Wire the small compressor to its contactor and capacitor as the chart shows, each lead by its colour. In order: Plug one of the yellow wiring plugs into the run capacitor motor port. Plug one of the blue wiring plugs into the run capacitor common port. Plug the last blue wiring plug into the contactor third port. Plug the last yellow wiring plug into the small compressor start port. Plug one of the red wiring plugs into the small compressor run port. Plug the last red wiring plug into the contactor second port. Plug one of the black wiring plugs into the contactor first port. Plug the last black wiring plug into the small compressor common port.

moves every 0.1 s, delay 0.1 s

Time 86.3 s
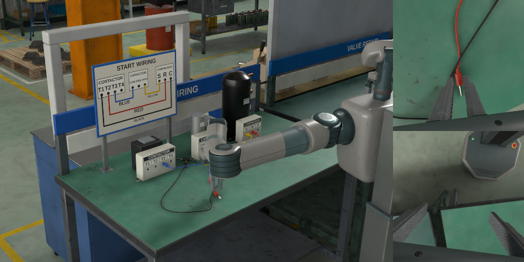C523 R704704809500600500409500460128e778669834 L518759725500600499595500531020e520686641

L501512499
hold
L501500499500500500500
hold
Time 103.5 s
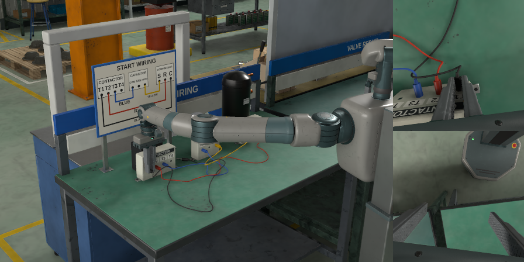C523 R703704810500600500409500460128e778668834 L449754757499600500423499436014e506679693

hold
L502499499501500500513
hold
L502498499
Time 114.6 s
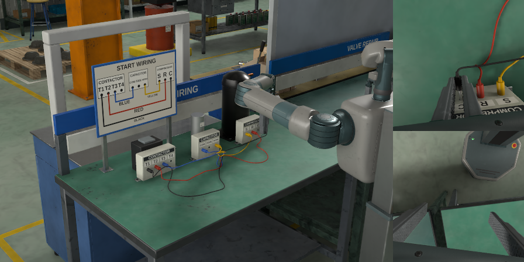C523 R704704810500600500409500460128e778669834 L584754863499600500423500436014e554677784

L489499510502500501500
L488499511503500502500
L489499511
L489499511503500503500
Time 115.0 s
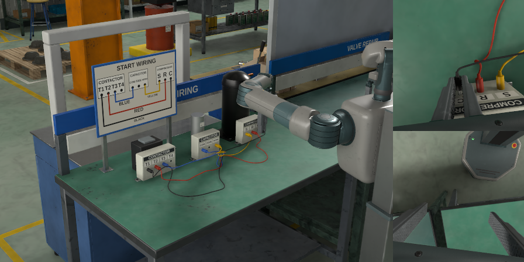C523 R704704809500600500409500460128e778669834 L582754866499600500423500436014e555678785

L490499510
hold
hold
hold
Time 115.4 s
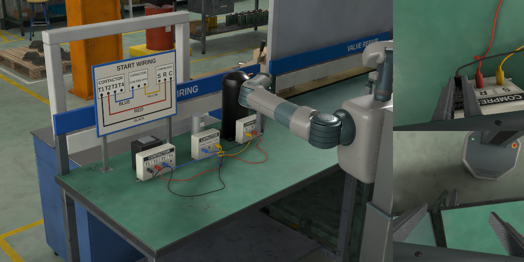C523 R704704809500600500409500460128e778669834 L580754867498600500423499436014e557678786

hold
L497499501502500500500
L500499497501500499500
L501499497
hold
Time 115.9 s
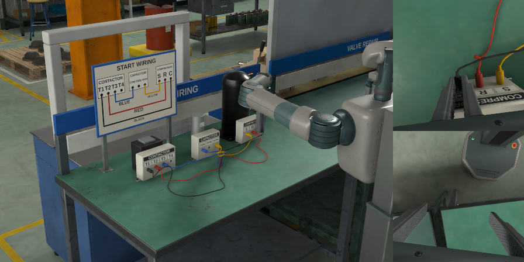C523 R704704810500600500409500460128e778669834 L580754867499600500423500436014e556678785

L501499497
hold
hold
hold
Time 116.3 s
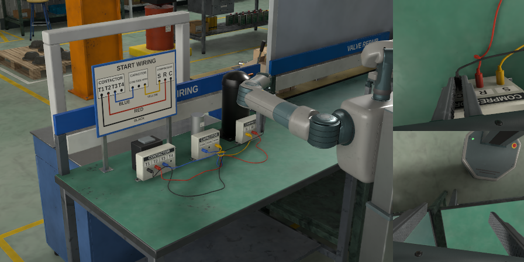C523 R704704810500600500409500459128e778669834 L580754867499600501423500436014e556678785

L500499498
hold
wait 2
L500499498500500500513
hold
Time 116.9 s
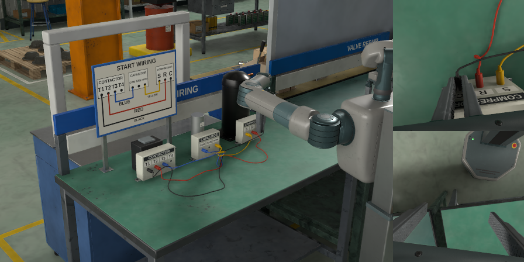C523 R704704810500600500409500460128e778669834 L580754867499600501423500436016e556678785

hold
hold
L501495497
L505484493
L511471485
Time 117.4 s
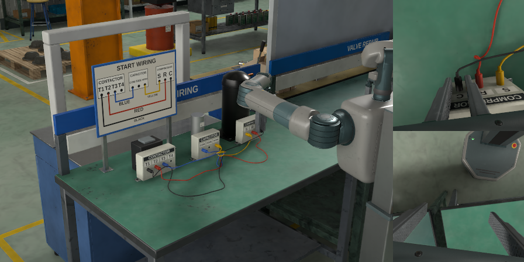C523 R704704810500600500409500460128e778669834 L581753867499600501423500436027e556678785

L520459475
L528455465500500500540
L535455456499500500540e486470485
L539460452499500499536e488471486
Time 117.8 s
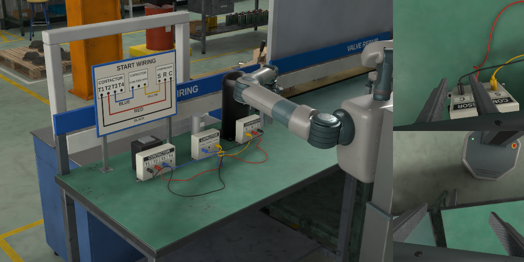C523 R704704810500600500409500459128e778669834 L588740859499600501423500436060e552671782

L539465453
L533471459
L526478468
L517485477
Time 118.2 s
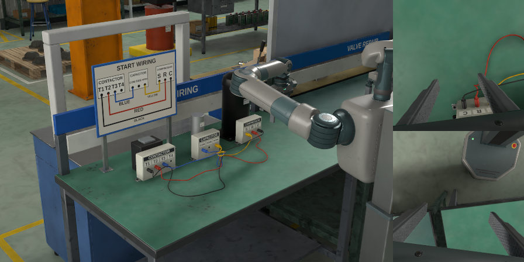C523 R704704810500600500409500460128e778669834 L600729844499600501423500436080e547661777

L509492487
hold
hold
L500499498
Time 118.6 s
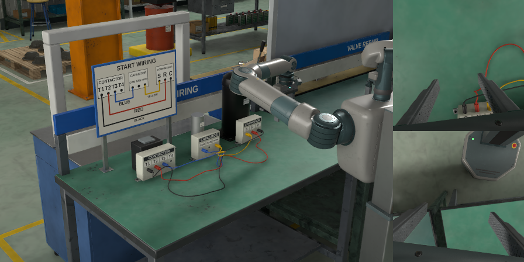C523 R704704810500600500409500460128e778669834 L603726840500600500423500436080e547659776

hold
hold
hold
hold
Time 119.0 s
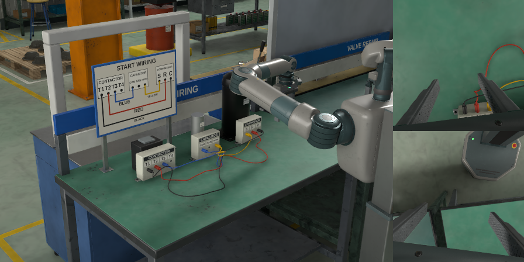C523 R704704810500600500409500459128e778669834 L603726840500600500423500436080e547659776

hold
hold
hold
hold
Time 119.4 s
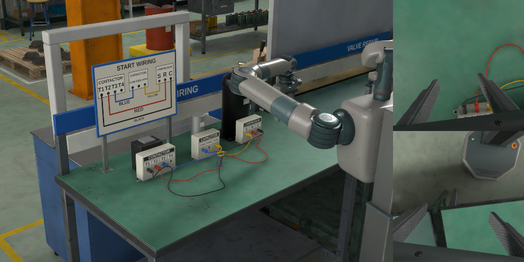C523 R704704810500600500409500459128e778669834 L603726840500600500423500436080e547659776

done
